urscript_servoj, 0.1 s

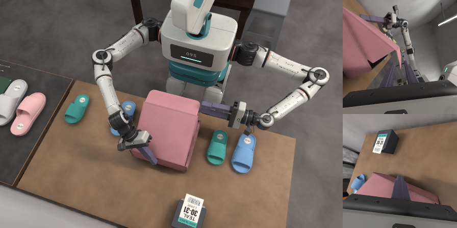R joints 102 24 -99 67 -59 56 28, 632 -11 94, 23 58 -78, 20 -81 -55, 0. L joints 103 84 -109 121 1 50 -20, 365 128 203, 5 -100 -3, -23 -4 97, 31. Torso joints 194. Base. Camera 870 191 1178, -40 -17 -90, -33 94 -3
servoj([1.7718, 0.4148, -1.7350, 1.1635, -1.0274, 0.9735, 0.4949]) # right
rq_move(255) # right
servoj([1.7948, 1.4710, -1.9037, 2.1128, 0.0152, 0.8804, -0.3473]) # left
rq_move(193) # left
set_torso([0.194])
set_base([0.000, 0.000, 0.0000])

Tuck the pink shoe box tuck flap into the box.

rq_move(249) # right
servoj([1.9247, 1.5332, -1.8215, 2.1787, -0.2234, 0.8480, -0.0286]) # left
rq_move(239) # left
